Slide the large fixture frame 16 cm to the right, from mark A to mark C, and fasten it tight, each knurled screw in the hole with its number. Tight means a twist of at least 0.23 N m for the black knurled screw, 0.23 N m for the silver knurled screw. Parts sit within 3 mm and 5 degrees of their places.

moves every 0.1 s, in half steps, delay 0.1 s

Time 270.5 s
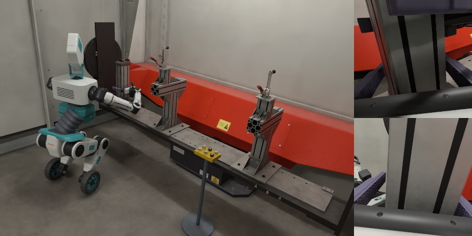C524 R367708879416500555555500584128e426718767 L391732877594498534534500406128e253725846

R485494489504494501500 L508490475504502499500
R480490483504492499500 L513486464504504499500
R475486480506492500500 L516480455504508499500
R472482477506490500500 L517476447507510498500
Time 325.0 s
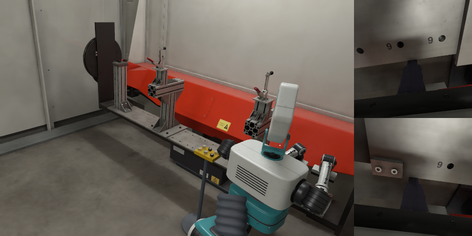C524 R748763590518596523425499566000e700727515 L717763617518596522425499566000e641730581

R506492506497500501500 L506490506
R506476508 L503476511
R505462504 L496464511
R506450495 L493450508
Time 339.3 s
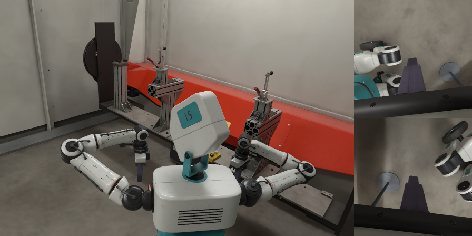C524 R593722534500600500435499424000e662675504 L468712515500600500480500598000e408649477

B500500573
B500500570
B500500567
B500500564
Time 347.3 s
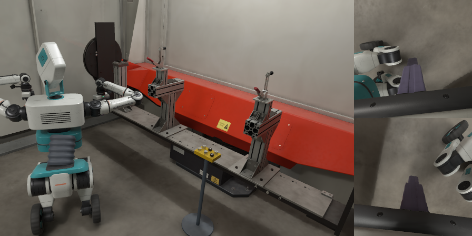C524 R370721729499600500444500417000e438675711 L248712696499600500469500595000e192649641

B538497419
B538497419
B537497421
B536498423
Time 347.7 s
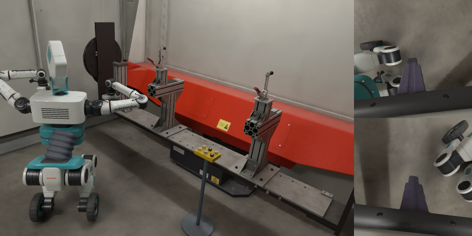C524 R388721730499600500425500434000e450675696 L262712729499600500494500600000e194649691

B535498426
B534498429
B532498433
B529498437
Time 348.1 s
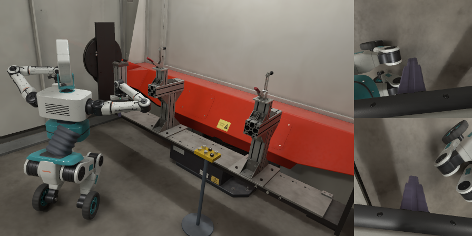C524 R404721728500600500412500453000e457675680 L281712756499600500517500599000e207649734

B527498442
B525499448
B523499454
B519499459
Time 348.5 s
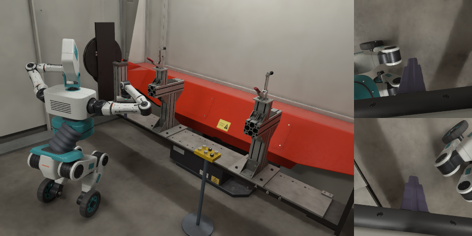C524 R416721724500600500405500469000e460675667 L300712772499600500534500594000e224649766

B516500465
L498500499 B513500472
R499500502 B510500479
B507500486
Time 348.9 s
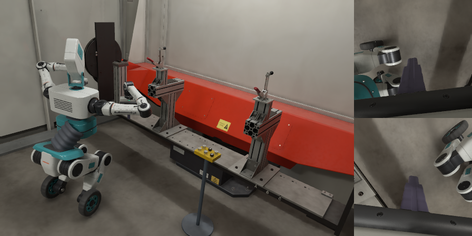C524 R423721720500600500402500479000e460675659 L312712780499600500543500590000e236649783

R497500501 L498500499 B503500493
hold
hold
hold
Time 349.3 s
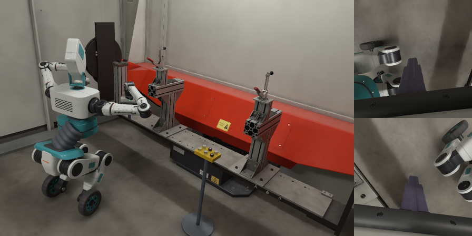C524 R423721720500600500402500481000e460675657 L314712782499600500545500590000e239649787

R501502504503498499500 L501502503501500498500
R500510527510488495500 L511516520509500492500
R497522556516478490500 L523532541515500486500
R492536581520472489500 L534548559517500484500
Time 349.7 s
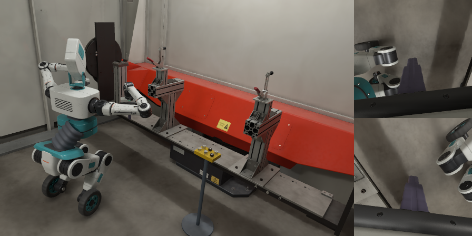C524 R423723724502600505403504475000e460675658 L315714785504600505545494589000e239650787

R486548600524472491500 L540558573517500484500
R479556607526474491500 L545564579517500484500e505526516
R473560609526478491500 L547568584518500483500e512526516
R469560608524480491500 L549570586518500483500e515530519
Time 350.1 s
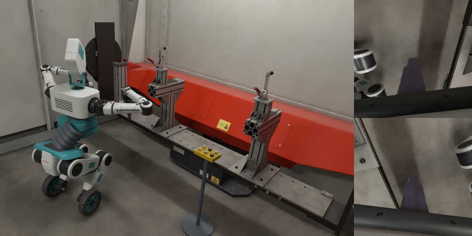C524 R419734746507597523411516457000e462676670 L324728801515597517543478588000e239656790

R465560606523484488500 L547570584517500484500
R461558605523486486500e487522596 L547568584517500484500
R457556604524488484500e476524604 L549568586517500484500
R453554603521490479500 L549568584517500484500
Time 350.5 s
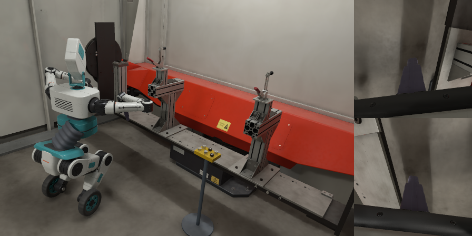C524 R411748769512591539419532451000e460681691 L335743820525592529540463584000e244663795

R452552602520494477500 L548566582518500483500
R448544601518496474500 L545558579518500483500e528540519
R446540599514496469500 L541554569517500484500e533534516
R446532592512498462500 L535542555515500486500
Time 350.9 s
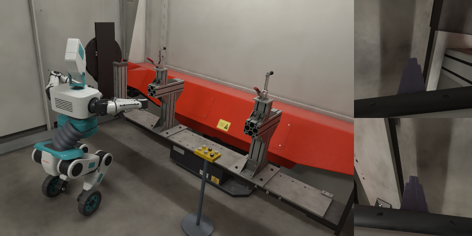C524 R400758792526582551430553452000e448688717 L345757838535584540535448578000e251672800

R449522583509498459500e381504608 L527528540512500487500
R462510568506498462500e388480585 L522514530509500492500
R482502551506498466500e409478558 L518510522
R501502536504498480500e449488528 L516508517
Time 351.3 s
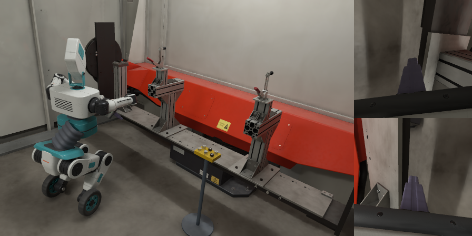C524 R390763808547568556449573454000e424689740 L351763846541579546531440574000e256677802

R511504524502498494500e487496507 L512502514
R514506517 L510500509
R513504512 L506500506
R510502509 L508498509503500499500
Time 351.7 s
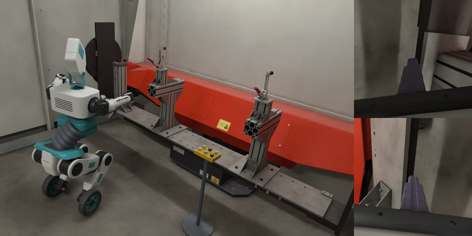C524 R392764813551565557454576455000e418688743 L353764849541578546531440574000e259678803

R508500507 L510498509
R512500508501502498500 L506498506501500498500
R514498509503502497500
R508498507
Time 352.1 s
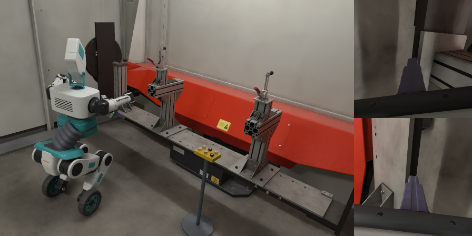C524 R395764815552564557454577456000e418688743 L355764850542578547531439573000e261678803

hold
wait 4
R501500498 L498500499
hold
R501500498
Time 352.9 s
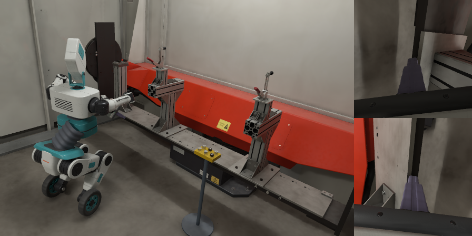C524 R395764816552563558454578456000e418688743 L355764850542578547531439573000e260679803

hold
hold
R505500506 L503500503
R509500511 L506500506
R510500509 L507500504
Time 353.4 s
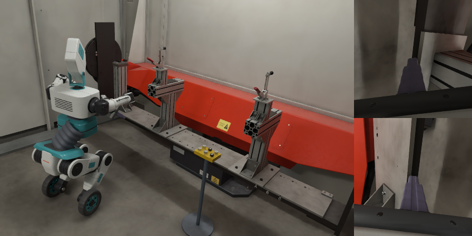C524 R396764816552563558454577456000e418688743 L355764850542577547530439573000e260679803

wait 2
R510500509 L505502504
R511500512 L506502506
L508502507
hold
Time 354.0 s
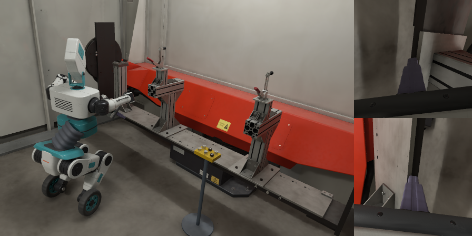C524 R396764816552564557454577456000e419687743 L355764851542578547530439573000e261678803

hold
R515500513503502499500 L510500509503500499500
R519498514 L511500512
R522498517503504497500 L513498512503500497500
R524498518 L514498515
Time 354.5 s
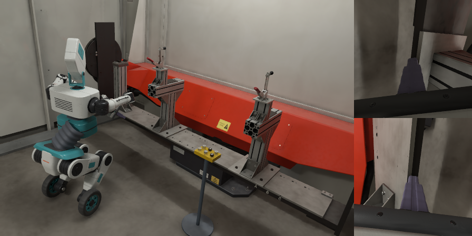C524 R396764816551564557454577455000e419687743 L355764851542578547531439573000e261679803

R526498518 L516498515
R527498521505504497500
R529498522 L517496518
hold
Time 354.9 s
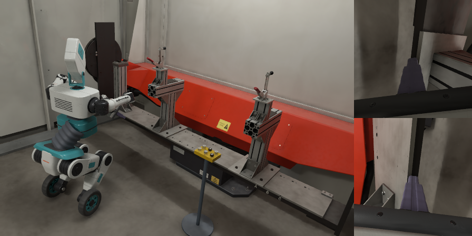C524 R396764816552564557454577456000e419687743 L355764851542578547530439573000e261679803

L519498519
R531498522
L519498519506500495500
hold
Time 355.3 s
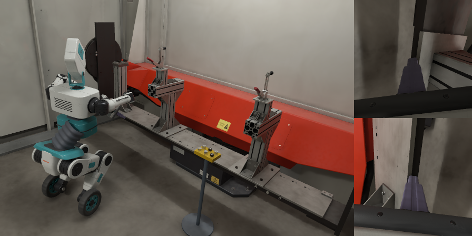C524 R396764816551564557454577455000e419687743 L355764851542578547531439574000e262678803

hold
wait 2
R532498525 L521496521
hold
L523496522
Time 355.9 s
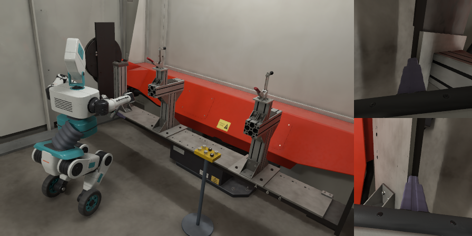C524 R396764816551564557454577455000e419687743 L355764851542578547530439573000e261679804

R534498525
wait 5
L524498524
R535498528
L526498525
L525498527
hold
hold
hold
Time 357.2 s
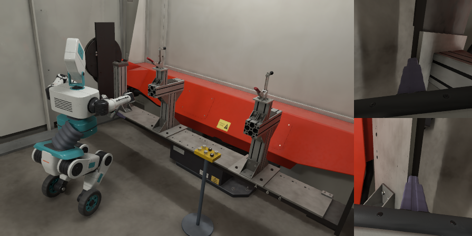C524 R396764816551564557454576455000e419687743 L355764851542578547531440573000e262679804

hold
R537498528
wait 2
R537498530 L527498527
hold
R501506503500500500500 L501506503500500500510
L501506503500500500505
hold
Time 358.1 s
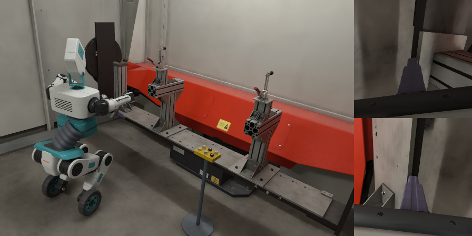C524 R396764816550565557454576455000e419687742 L355764851542578546531440574000e261678804

R503502505 L507498513
hold
R503502505500500500500
R499502504 L501502503
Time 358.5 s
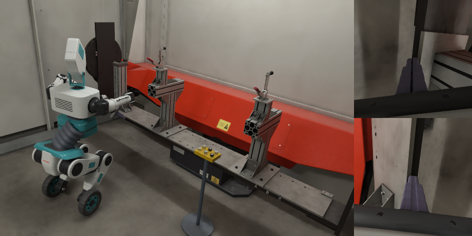C524 R396764816551565557454576455000e419687743 L355764851542578546531440574000e261678804

R493502502 L496502501
R482502503 L489502501503498499500
R462500515 L480502504
R446500533 L471500514
